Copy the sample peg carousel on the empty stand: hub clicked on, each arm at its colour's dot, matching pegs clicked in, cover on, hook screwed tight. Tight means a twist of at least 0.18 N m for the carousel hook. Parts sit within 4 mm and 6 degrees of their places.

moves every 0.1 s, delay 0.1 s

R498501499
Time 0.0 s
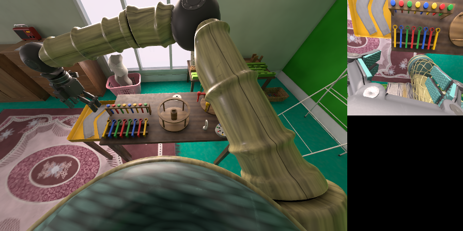C553 R394603342500600500598500481112e503524334 E511552

R498501500e529500510
Re531510515
Re532517518
Re531517517
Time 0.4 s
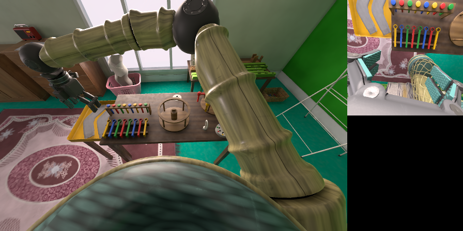C553 R394603342499600500598501482112e504526336 E511552

hold
R498501500
hold
hold
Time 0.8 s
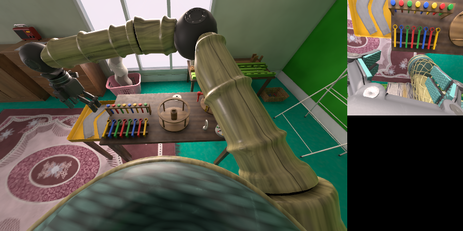C553 R393603342499600500598501481112e505531338 E511552

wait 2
B500500503
B500500507
B500500512
B500500517
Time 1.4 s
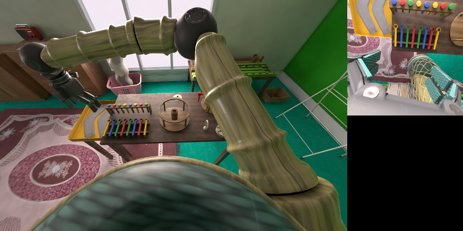C553 R393603342499600500598501481112e505531339 E511552

B500500523
B500500527
R498502505 B500500531
B500500536
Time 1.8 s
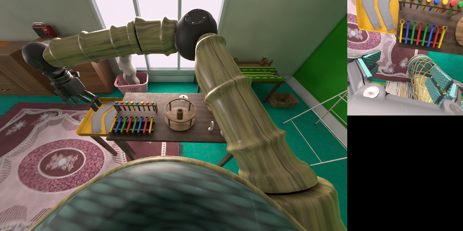C552 R394602346500600500598501482112e506532344 E511552

B500500542
R497501498 B500500546
B500500550
B500500553
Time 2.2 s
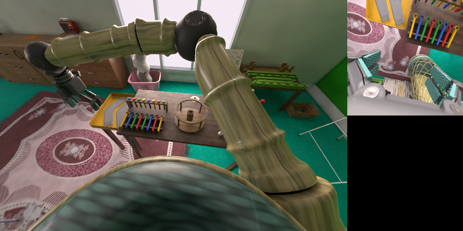C552 R394602346499600500598501481112e506533343 E511552

B500500557
B500500561
B500500565
B500500568
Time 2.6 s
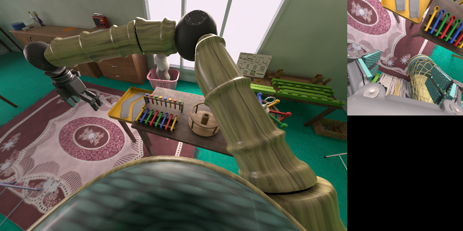C552 R394602346499600500598501481112e506532343 E511552

R498502501 B500500570
B500500576
R507503505 B500500577
B501500578
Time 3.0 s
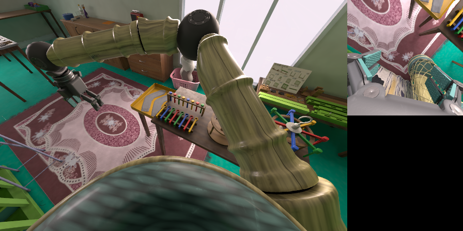C552 R398604346501600500598499482112e516533345 E511552

B500500580
B499500581
B500500583
B500500584
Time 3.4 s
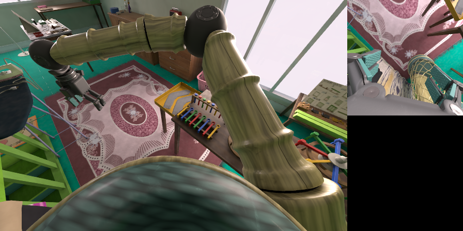C552 R401602345499600500598501481112e519531345 E511552

B500500585
B500500586
B500500587
B500500587
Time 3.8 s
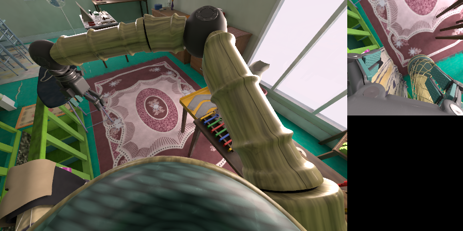C552 R401604345500600499598500481112e520531343 E511552

B500500586
B500500586
B500500585
B500500584
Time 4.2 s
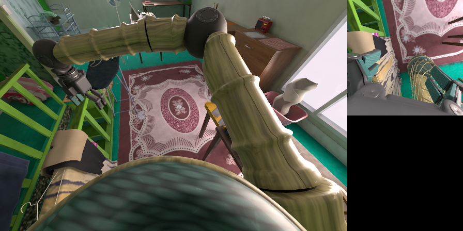C551 R402603349500600500598500481112e522532349 E511552

B500500583
B501500583
R501502504 B501500580
B500500577
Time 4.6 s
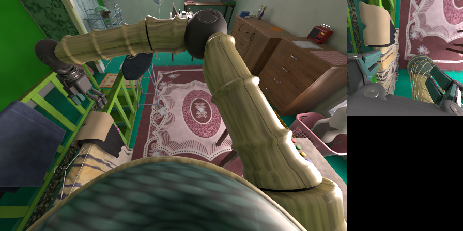C551 R402603349500600500598500481112e522533350 E511552

B500500574
B500500572
B499500569
B499500566
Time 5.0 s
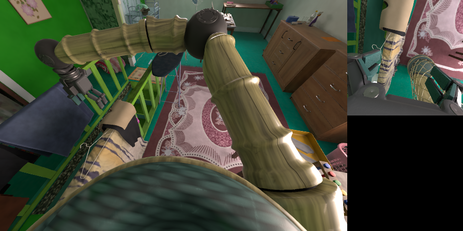C552 R402603349500600500598500481112e522533349 E511552

B500500562
B500500559
B500500555
R501501502 B500500551
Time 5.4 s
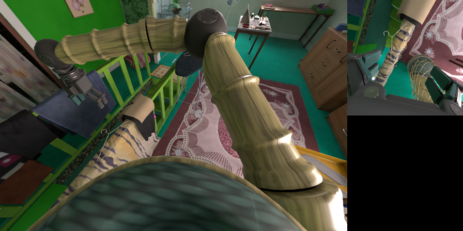C552 R402603349500600500598500481112e522533349 E511552

B500500547
B500500543
B501500538
R501501502 B501500533
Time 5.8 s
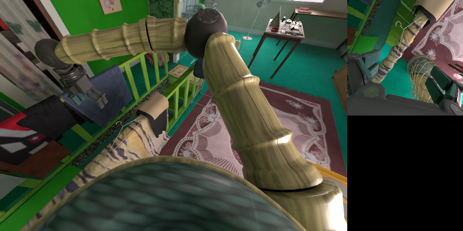C552 R402603349500600500598500481112e522533349 E511552

B500500528
B500500525
B500500521
B500500516
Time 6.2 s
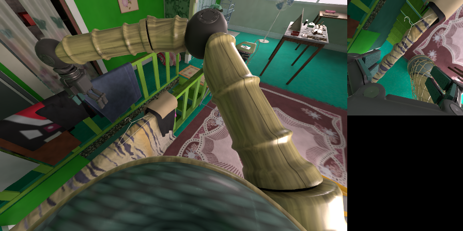C552 R402603350500600500598500481112e522532349 E511552

R502502502 B500500510
B500500505
B503500501
B513500500
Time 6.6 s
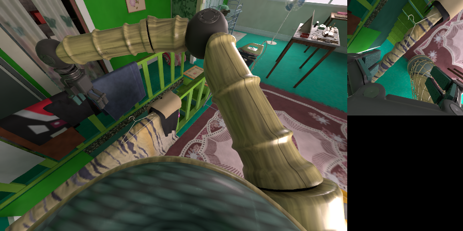C552 R403603350500600500598500481112e522533349 E511552

B526500500
B537500499
B547500498
B558500499
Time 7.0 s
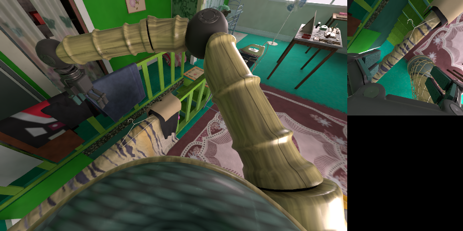C552 R403603349500600500598500482112e522533348 E511552

B562500500
B563500499
B561500499
B558500499
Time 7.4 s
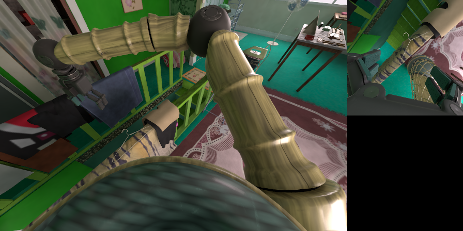C552 R404603346499600500598501481112e524531345 E511552

B552500500
B542500500
B531500500
B519500500
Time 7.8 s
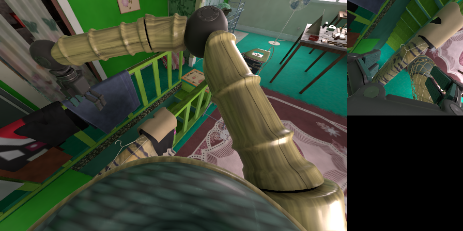C552 R402604345500600499598500481112e521531343 E511552

B507500499
R498500497 B501500495
B499500488
B499500481
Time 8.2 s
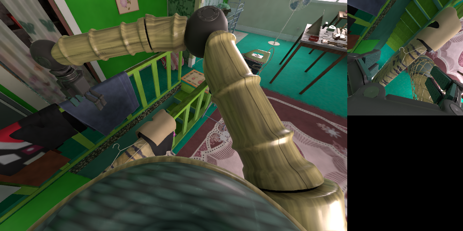C552 R402603345500600500598500481112e521531344 E511552

B499500475
R501501500 B499500468
B500500462
B500500456
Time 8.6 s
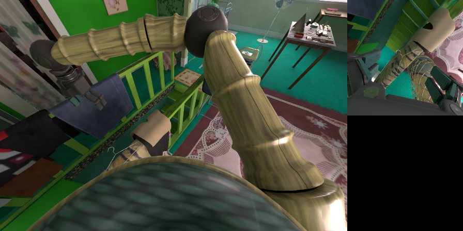C552 R402603345500600500598500481112e521531343 E511552

B500500450
R501501500 B500500445
R501500499 B500500440
B500500435
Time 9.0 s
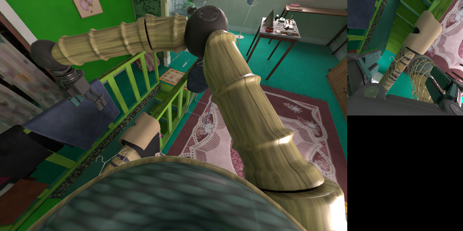C552 R402603345500600500598500481112e521531343 E511552

B500500430
B500500427
R501501500 B500500424
B500500421
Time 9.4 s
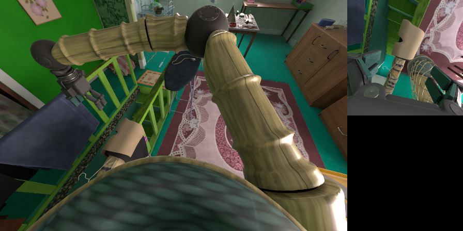C552 R402603345500600500598500481112e521531343 E511552

B500500419
B500500417
B500500416
B500500415
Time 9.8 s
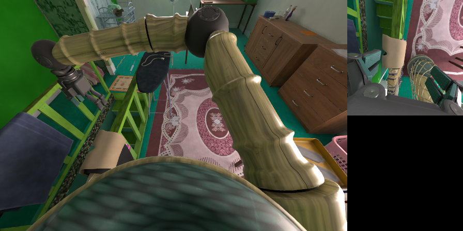C552 R402603345500600500598500481112e521531343 E511552

B500500416
B500500417
B500500417
B500500419
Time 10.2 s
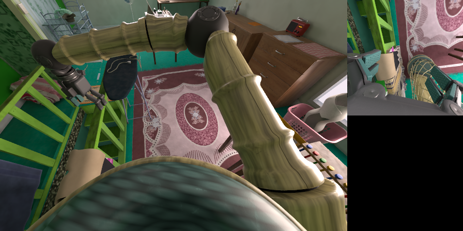C552 R402603345500600500598500481112e521531343 E511552

B500500422
B500500424
B500500428
B500500432
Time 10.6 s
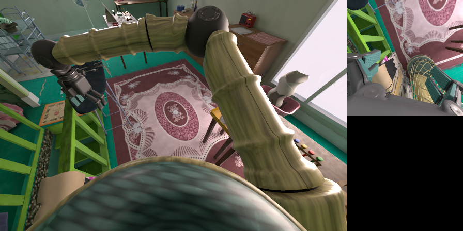C552 R402603345499600500598500481112e521531343 E511552

B500500436
R499501500 B500500440
B500500446
B500500451
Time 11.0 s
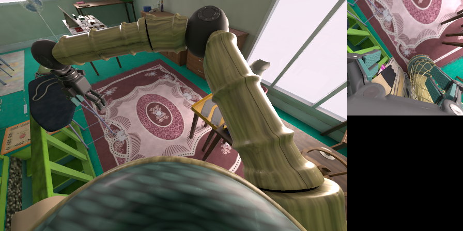C552 R402603345499600500598500481112e521531343 E511552

R499501499 B500500457
B500500463
B500500469
B500500476
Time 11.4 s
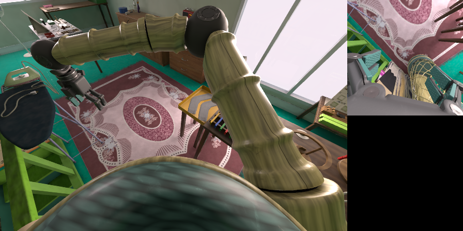C552 R402603345499600500598500481112e520531343 E511552

B500500483
R499501499 B500500490
hold
R499501499
